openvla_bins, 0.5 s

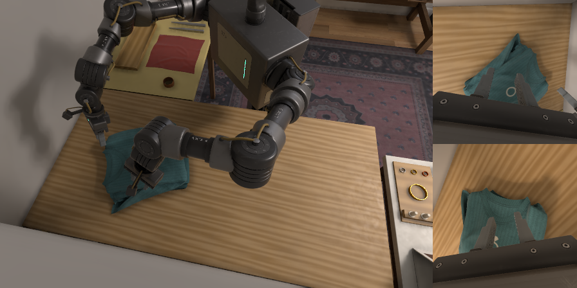R -452 -17 955, -14 73 67, -58 -61 54, 36. L -252 126 811, -36 48 80, -80 -60 0, 40. Base. Camera 1016, -3 -46 -89

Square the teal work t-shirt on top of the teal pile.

135 169 108 114 88 108 82 112 146 116 101 151 180 93 128 128 128
